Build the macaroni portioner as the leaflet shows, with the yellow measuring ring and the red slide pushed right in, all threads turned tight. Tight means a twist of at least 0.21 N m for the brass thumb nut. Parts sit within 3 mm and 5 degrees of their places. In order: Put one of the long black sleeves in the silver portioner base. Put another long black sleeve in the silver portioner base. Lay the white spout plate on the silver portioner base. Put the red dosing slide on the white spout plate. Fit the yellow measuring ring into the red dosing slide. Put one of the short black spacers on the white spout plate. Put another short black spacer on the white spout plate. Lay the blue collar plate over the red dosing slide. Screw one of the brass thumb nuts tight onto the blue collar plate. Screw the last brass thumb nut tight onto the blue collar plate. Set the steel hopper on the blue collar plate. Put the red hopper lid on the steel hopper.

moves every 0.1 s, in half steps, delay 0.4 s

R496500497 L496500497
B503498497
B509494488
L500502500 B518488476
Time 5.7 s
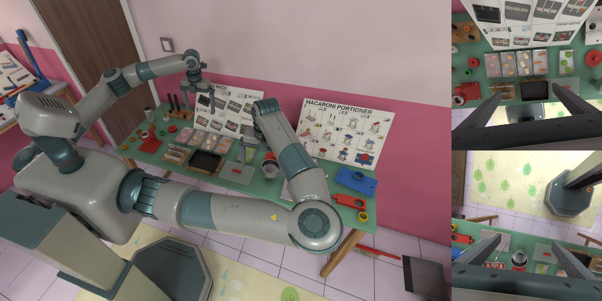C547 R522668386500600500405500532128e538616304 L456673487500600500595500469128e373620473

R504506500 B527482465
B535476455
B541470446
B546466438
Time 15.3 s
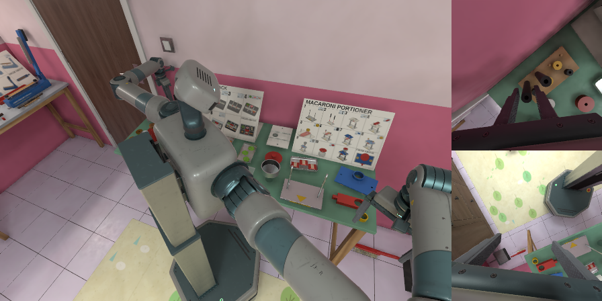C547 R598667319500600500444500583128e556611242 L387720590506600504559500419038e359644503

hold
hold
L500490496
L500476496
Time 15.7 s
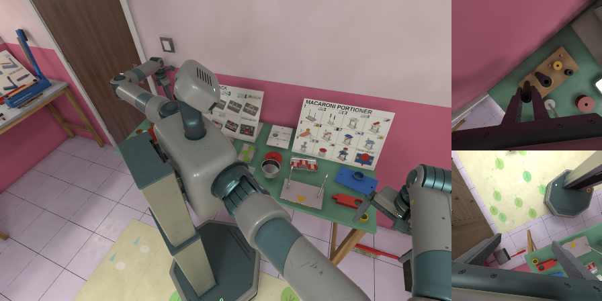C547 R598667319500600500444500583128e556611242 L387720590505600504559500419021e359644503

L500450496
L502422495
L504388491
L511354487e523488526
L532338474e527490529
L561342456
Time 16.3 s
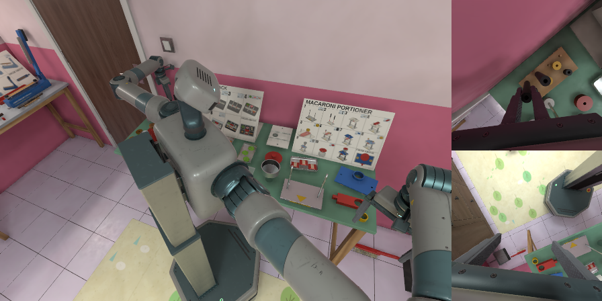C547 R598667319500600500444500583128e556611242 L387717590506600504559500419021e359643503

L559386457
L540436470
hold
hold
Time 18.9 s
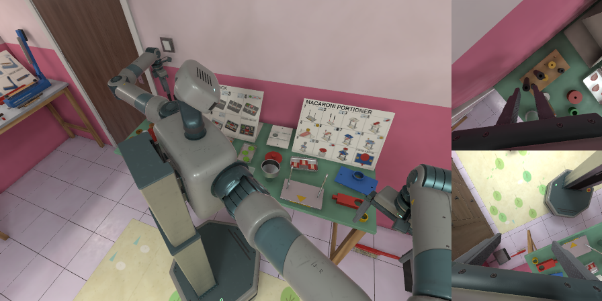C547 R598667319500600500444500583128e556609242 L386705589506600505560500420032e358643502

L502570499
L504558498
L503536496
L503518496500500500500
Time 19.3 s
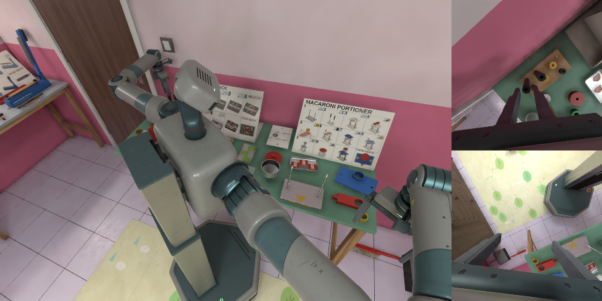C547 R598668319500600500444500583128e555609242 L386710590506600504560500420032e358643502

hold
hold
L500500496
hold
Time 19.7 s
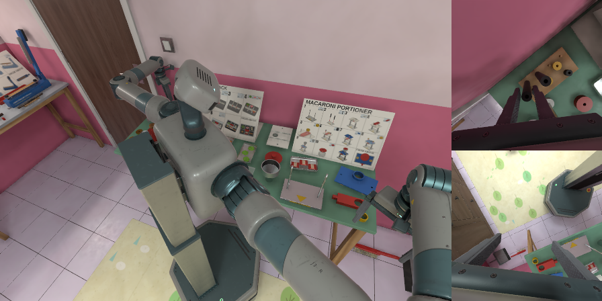C547 R598667319500600500444500583128e555609242 L387720590505600504560500420032e359643503

hold
hold
hold
L499500494
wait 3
L500500496500500500468
hold
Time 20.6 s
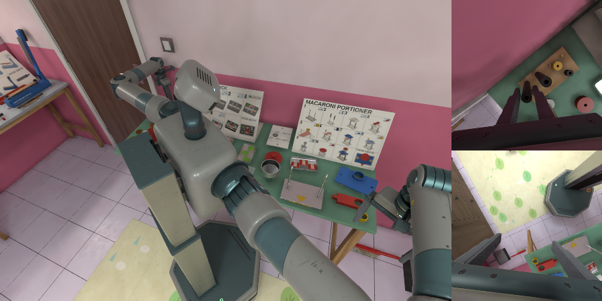C547 R598667319500600500444500583128e555609242 L387720590505600504560500420032e359643503

hold
hold
hold
hold
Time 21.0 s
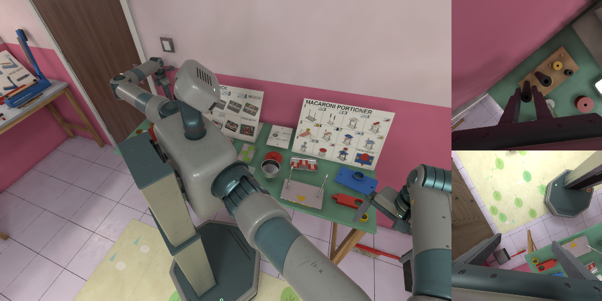C547 R598667319500600500444500583128e555609242 L387720590505600504560500420020e359643503

L501498497
L500490496
L500478496
L500466496
L500458496
L500454496
L500458496
L500470496
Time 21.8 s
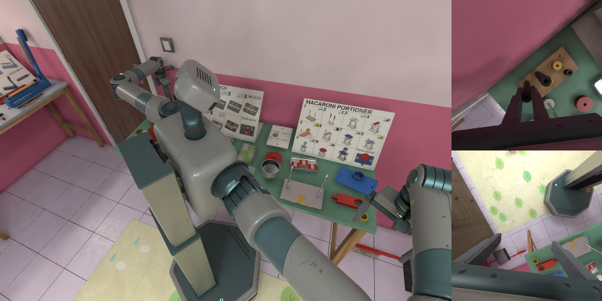C547 R598667319500600500444500583128e555609242 L387718590505600504560500420020e358643503

hold
hold
hold
hold
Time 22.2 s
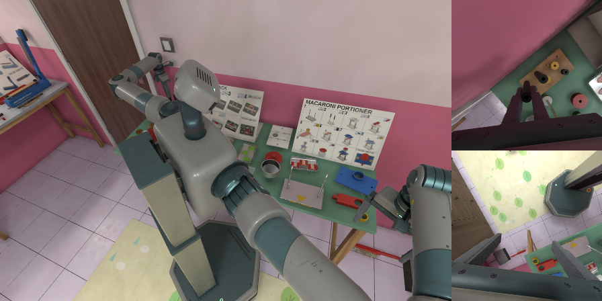C547 R598667319500600500444500583128e555609242 L387712590505600504560500420020e358642502

L500480496
L500458496e520502521
L500420496
L502390495
L512364489
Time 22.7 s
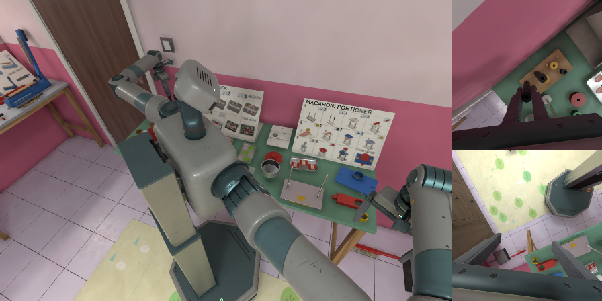C547 R598667319500600500444500583128e555609242 L387710590505600504560500420020e358642502

L531358477
L568380453
Re521494514 L601410430e518474517
L626438413e514470513
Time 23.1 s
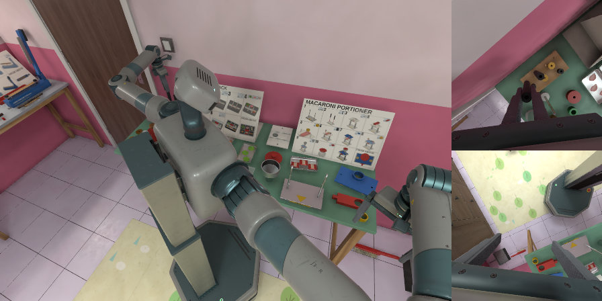C547 R598667319500600500444500583128e555610242 L387700590506600505560500420020e358642503

L639452404e517464516
L643458399e523470522
L644460396e532472531
L643462395e542484541
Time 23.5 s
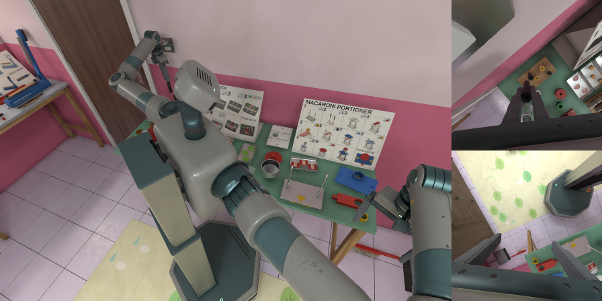C547 R598668319500600500444500583128e555610242 L395680585505600505561501420020e360639504

L642464393e554490551
L644472392e563504559
L643480390
L644490387496498497500
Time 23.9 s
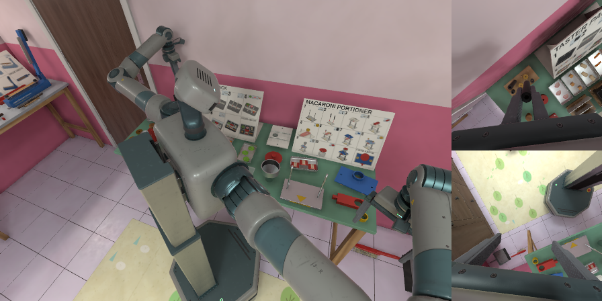C547 R598667319500600500444500583128e555609242 L417672571505600505561502420020e360634504

L641496387
L639502383
L640502380
L639504379
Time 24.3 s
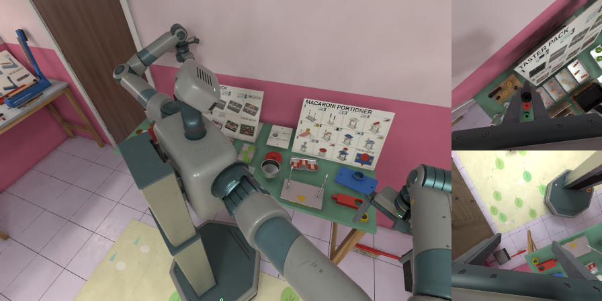C547 R598668319500600500444500583128e555609242 L440667555505600505561501420020e367633511

Re523498513 L638502377e652514573
L637502378e663506565
L636502376e670494555
L634502372e667472543
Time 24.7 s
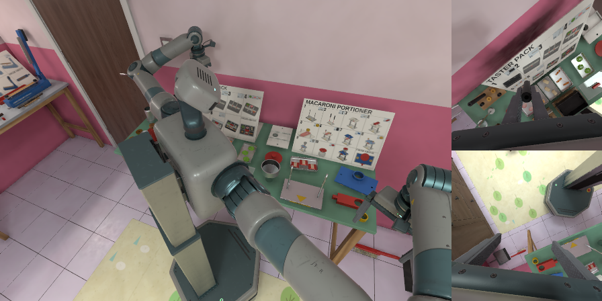C547 R598667319500600500444500583128e555609242 L462667538505600505561501421020e382635522

L633502371e665454530
L630500370e665442517
L627502369e670446505
L626502370e677456492
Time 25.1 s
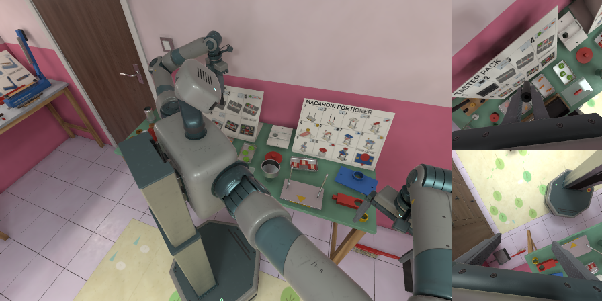C547 R598667319500600500444500583128e555609242 L484667520505600504561500421020e406636534

L625502368e678462481
L626502365
L625502364499500498500
L622502363
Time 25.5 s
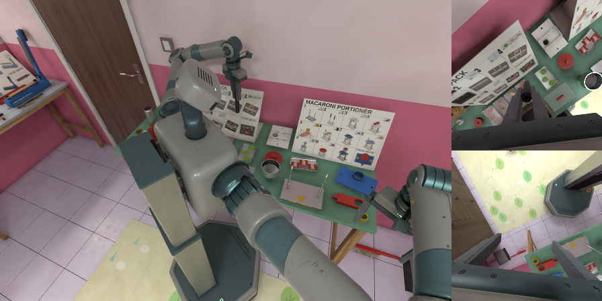C547 R598668319500600500444500583128e555609242 L505667501505600504561500421020e434628538

L621504361
L618504360
L618504360
L617504359499498498500
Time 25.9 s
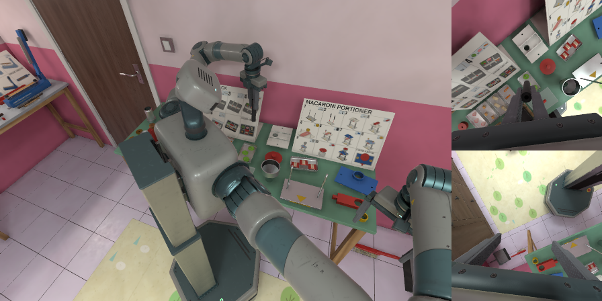C547 R598668319500600500444500583128e555609242 L525668481505600504561500421020e464620534

L616504357
L614504356
L613504354
L610504353
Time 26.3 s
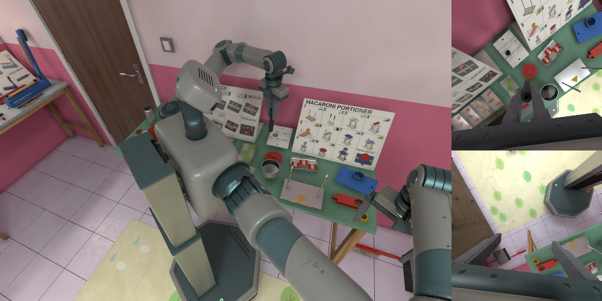C547 R598668319500600500444500583128e555609242 L545668460505600504561500421020e492617521

L608504354
L607504352e586498368
L606506353e577498364
L597506363
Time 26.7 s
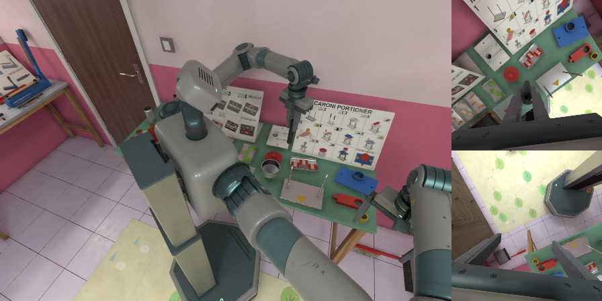C547 R598668319500600500444500583128e555609242 L563668438505600504562501422020e514615503

L586510375
L564518407
L543524436
L524522465
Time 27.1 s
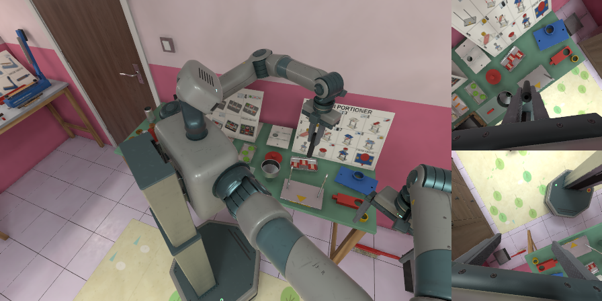C547 R598668319500600500444500583128e555609242 L581668416504600504562501422020e530613480

hold
hold
hold
hold
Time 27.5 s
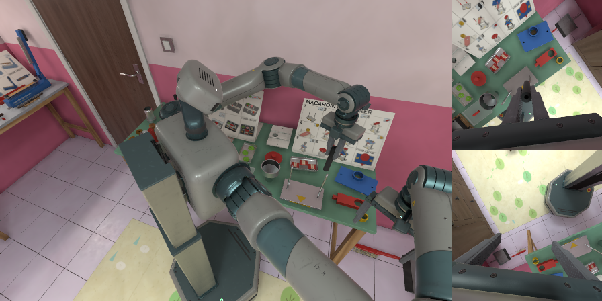C547 R598668318500600500444500583128e555609242 L592670400505600504562500422020e538614462

hold
hold
L499502498
hold
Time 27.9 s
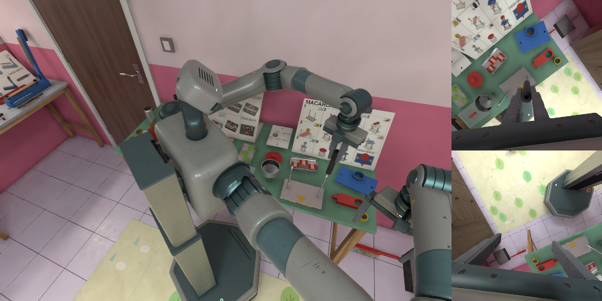C547 R598667319500600500444500583128e555609242 L594672398506600504562500422020e539615460

L497502499
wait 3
L500502496
L497506495
L496510493
L494514494
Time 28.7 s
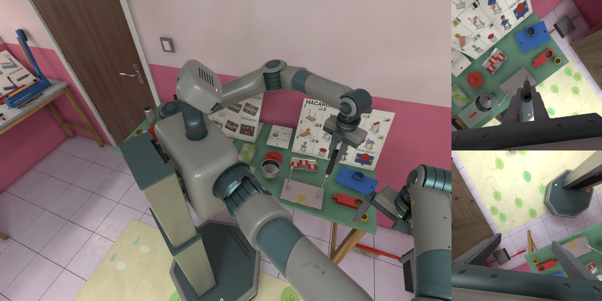C547 R598668319500600500444500583128e555609242 L594672398506600504562500422020e539615461

L497516495
L498518496
L498518496
L498516496
L498516496
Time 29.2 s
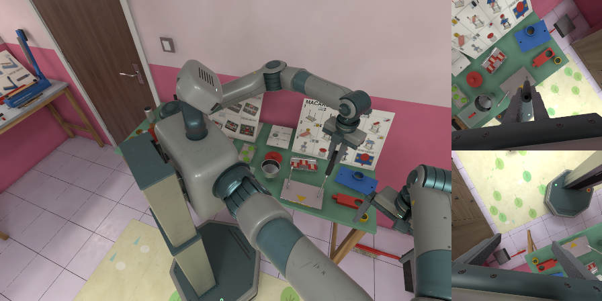C547 R598668319500600500444500583128e555609242 L593673398506600504562500422020e539616460

L500516496
L500516496
L500518496
L498518496
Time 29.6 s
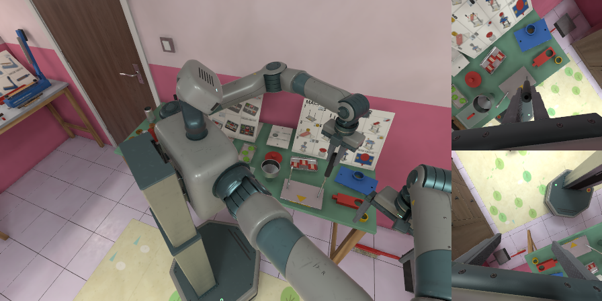C547 R598668319500600500444500583128e555609242 L593676398506600504562500422020e539617461

L498514496
L499510498
hold
hold
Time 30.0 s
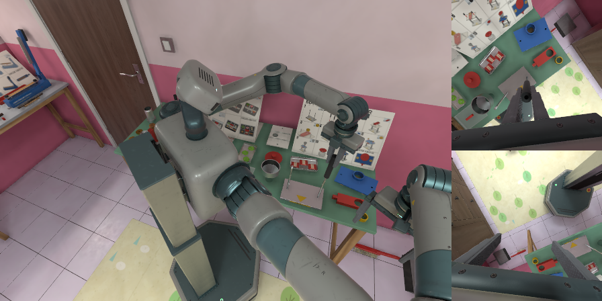C547 R598668319500600500444500583128e555609242 L593679398506600504562500422020e540619461

hold
L498516496
L498534496
L498564496
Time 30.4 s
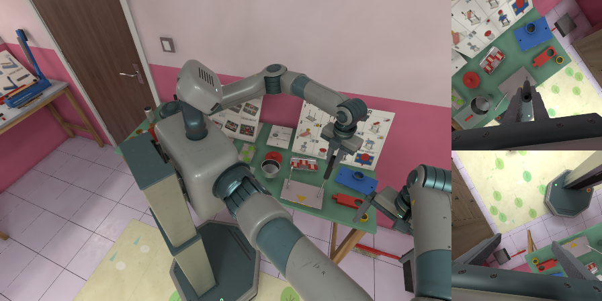C547 R598668319500600500444500583128e555609242 L593680398506600504562500422020e540620461

L501586497e502550517
L500606496e502560517
L500614496
L498618496
L498616496
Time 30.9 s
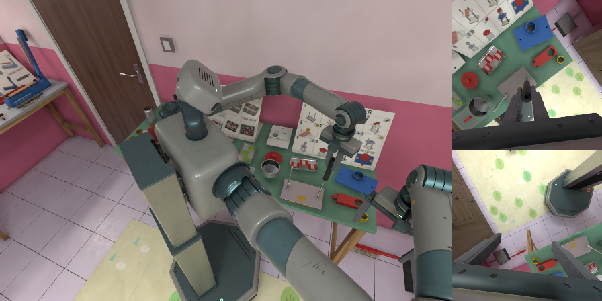C547 R598667319500600500444500583128e555609242 L593684398506600504562500422020e540623462

L498602496
L498586496
L498562496
L498544496
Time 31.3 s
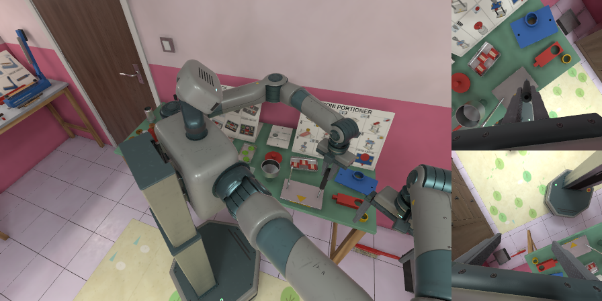C547 R598667319500600500444500583128e555609242 L593704398506600504562500422020e541635463

L501526497
hold
hold
hold
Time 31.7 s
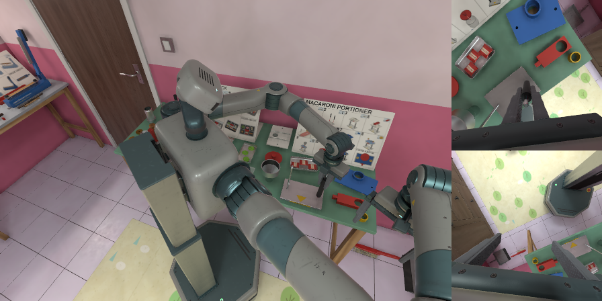C547 R598668319500600500444500583128e555609242 L593716398505600504562500422020e541642462

L499502498500500500518
hold
hold
L498502496
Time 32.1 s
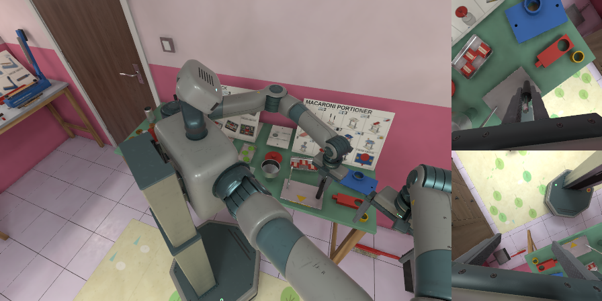C547 R598667319500600500444500583128e555609242 L593719398505600504562500422020e541644462

hold
hold
L498498496
L499482498
L499458498e498472510
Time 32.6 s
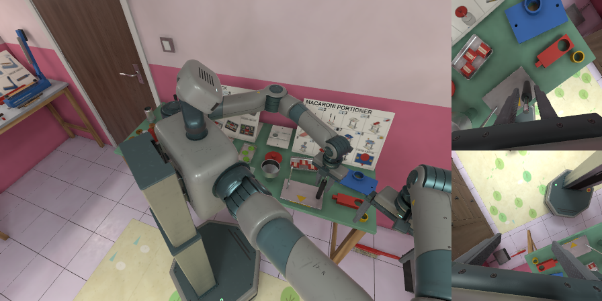C547 R598668319500600500444500583128e555609242 L593719398505600504562500422038e541644462

Re525502514 L499422498e497448511
L497388499
L483366520500498500500
L464366548
L437402590500496500500
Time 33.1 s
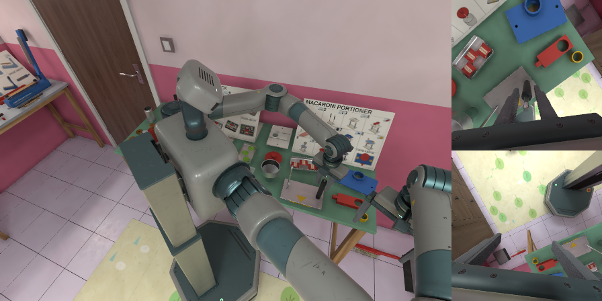C547 R598668319500600500444500583128e555609242 L593717398506600504562500422038e541642463

L412444624501494502500e432468645
L394476649501492502500e412484667
L384490657501492502500
L380496659501492502500
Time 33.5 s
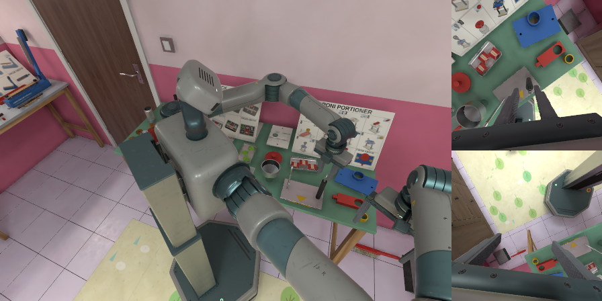C547 R598668319500600500444500583128e555609242 L591697401506600504563499422038e540630466

L377498656501492502500
L374498655502490504500
L371500654502490504500
L369500653502490504500
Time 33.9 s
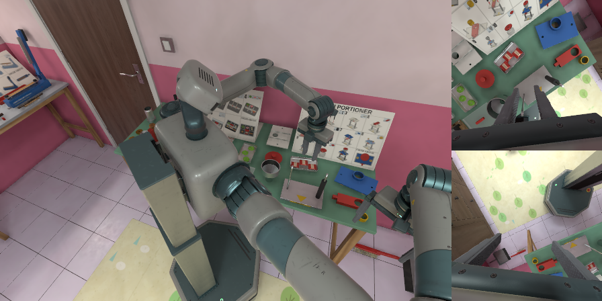C547 R598667319500600500444500583128e555609242 L576690422506600504565499424038e528625489

L368500652502492504500e312512624
L366500648501492502500
L365498646501492502500
L361498644499492503500
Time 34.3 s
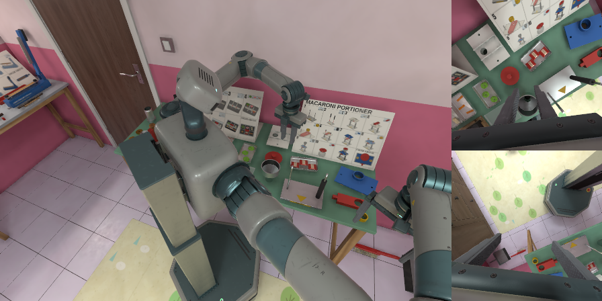C547 R598667319500600500444500583128e555610242 L554689451506600504569499428038e500626518

L360498642500492504500
L358498641502490504500
L357498639502490504500e271524520
L356498638501490502500
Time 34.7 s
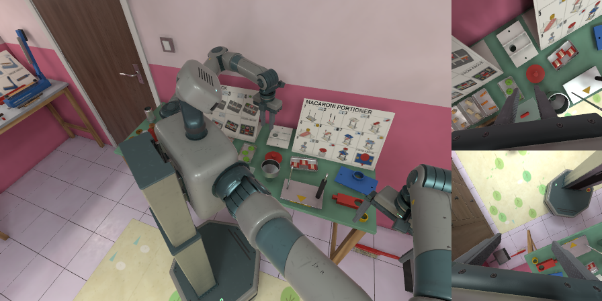C547 R598667319500600500444500583128e555610242 L536688472506600505572499430038e477627530

L352498635501492502500
L351498633501492502500
L348498632501492502500
L347498631501490502500
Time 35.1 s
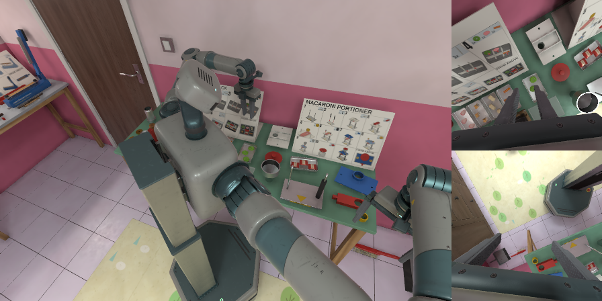C547 R598667319500600500444500583128e555610242 L514688495505600505575499434038e442630538

L347498629503490501500
L344496628504492503500
L343496626504492503500e375520431
L342496625501492502500e395520434
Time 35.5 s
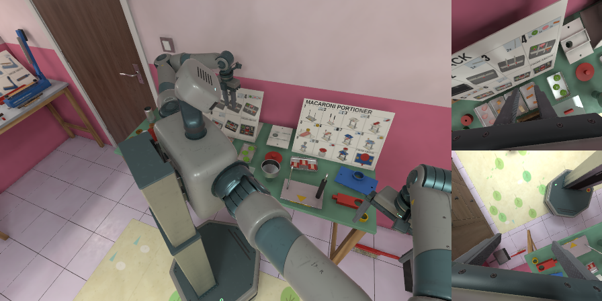C547 R598667319500600500444500583128e555609242 L491687517505600504578499437038e406634534

L338496622501490502500e413520438
L337498620501490502500e430518444
Re521490514 L336502618503490501500e443514453
L336518614503492501500e456512460
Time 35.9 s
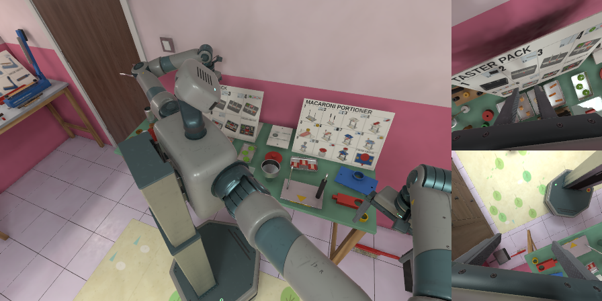C547 R598667319500600500444500583128e555610242 L464686540505600505581499441038e376639518

L338540609504492503500e463506465
L341562605504492503500e475506475
L343574601504492503500e485504485
L355574590504492503500e495502496
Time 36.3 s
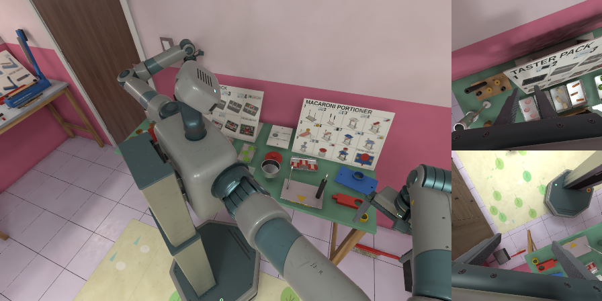C547 R598668319500600500444500583128e556610242 L442686557505600505584498445038e366641511

L373570576e506502506
L408560553504496503500
L439550535
L468534517
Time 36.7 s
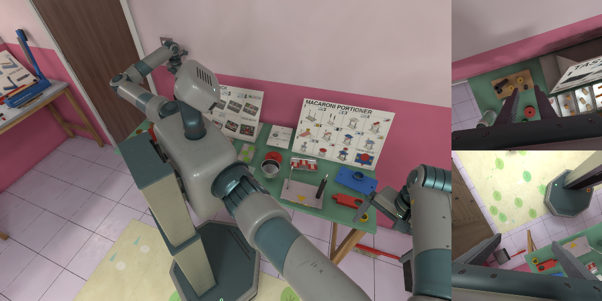C547 R598667319500600500444500583128e555609242 L417693574505600505586498448038e359643504

L485520506501498502500
L494508501501498502500
hold
hold
